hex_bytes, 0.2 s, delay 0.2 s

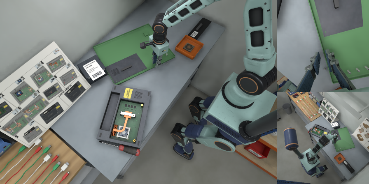R 104 834 605, 2 100 0, -49 1 87, 20. Base. Camera 884, 0 89 45, 100 0 0

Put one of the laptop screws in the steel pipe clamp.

7FE801808800800800DAE800800800
